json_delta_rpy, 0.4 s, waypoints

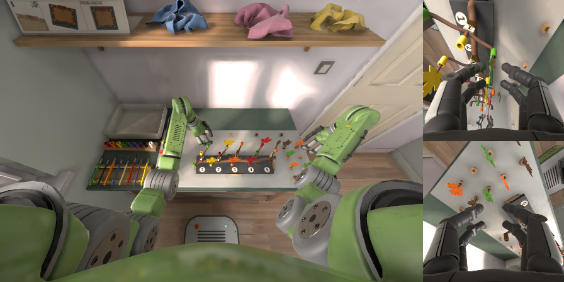R 488 -505 1024, 13 17 -98, -81 59 0, 34, tips 19 -25 146, 18 25 147, -18 25 146, -18 -25 146. L 533 18 1015, -2 -41 -91, 100 0 -2, 27, tips 19 22 146, 18 -22 146, -18 -22 147, -18 22 147. Base. Head 0 57. Camera 104 -2 1660, 54 0 -84, 0 -100 0

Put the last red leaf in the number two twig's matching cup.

{"right": {"position": {"x": -0.1, "y": -0.2, "z": 0.0}, "thumb": {"thumb_x": 0.0, "thumb_y": -0.2, "thumb_z": 0.0}, "index": {"index_x": 0.0, "index_y": 0.2, "index_z": -0.2}, "middle": {"middle_x": 0.0, "middle_y": 0.3, "middle_z": 0.1}, "ring": {"ring_x": 0.0, "ring_y": -0.3, "ring_z": 0.1}}, "left": {"position": {"x": -2.2, "y": 38.9, "z": 28.5}, "rotation": {"roll": -0.2, "pitch": -0.1, "yaw": 0.0}, "grip": 0.22, "thumb": {"thumb_x": 0.0, "thumb_y": 0.1, "thumb_z": 0.0}, "index": {"index_x": 0.0, "index_y": -0.8, "index_z": 0.0}, "middle": {"middle_x": 0.0, "middle_y": -0.1, "middle_z": 0.0}, "ring": {"ring_x": 0.0, "ring_y": 0.1, "ring_z": -0.1}}, "base": {"forward": -0.1, "left": 0.0, "turn_left": 0.0}, "head": {"pan": -0.1, "tilt": 0.0}}
